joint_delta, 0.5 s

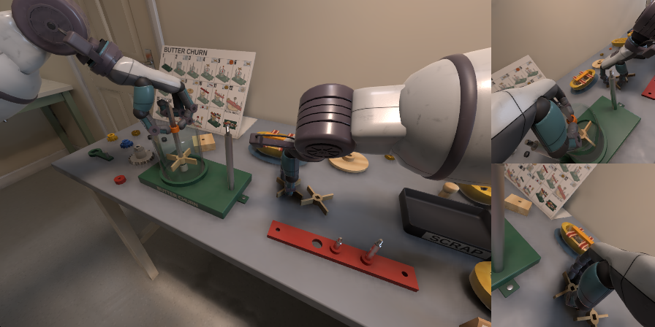R joints 143 25 -103 121 62 -72 87, 647 109 25, 0 0 -100, 95 30 0, 28, tips 22 33 154, 34 82 155, 10 81 155. L joints 23 84 39 128 97 -74 20, 561 379 149, -3 -17 -98, -94 34 -3, 7, tips 25 -37 133, 26 -75 136, 9 -55 81. Torso joints 262. Base. Camera 260 39 373, 71 36 -61, 45 -89 0

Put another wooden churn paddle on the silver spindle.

R500500500500500500500482t501514496i499493498m499494497 L500500500500500500500493t500497499i500503499m500500500 B500500500
